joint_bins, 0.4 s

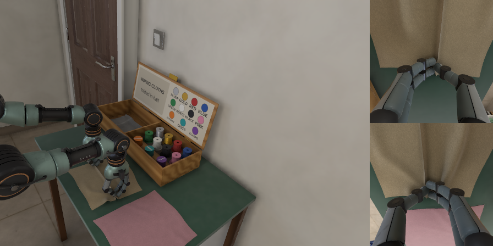R joints 37 -13 46 -11 -83 12, 595 -108 17, 2 0 -100, 100 -4 2, 0, tips 0 -13 144, 12 -2 144, -12 0 145. L joints 41 -14 38 -11 -80 9, 604 94 16, 2 0 -100, -100 4 -2, 0, tips 0 13 144, 12 0 145, -12 0 145. Torso joints 776. Base. Camera 269 -715 736, 63 60 -50, 74 -67 13

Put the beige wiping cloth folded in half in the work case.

128 128 129 128 128 128 0 128 128 128 128 128 128 128 128 128 126 127 135 127 124 127 0 128 128 128 128 128 128 128 128 128 128 128 128 128
